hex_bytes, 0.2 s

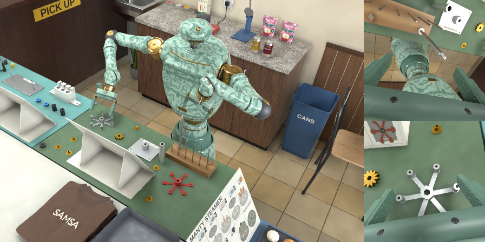R -384 1277 1612, -25 72 -65, -93 0 36, 110. L 124 1046 1344, -23 95 22, -85 -31 44, 110. Base. Camera 1356, 4 63 77, 100 -6 0

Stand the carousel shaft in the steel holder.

8008008008008008000007FB97F7E29778A3887000800800800
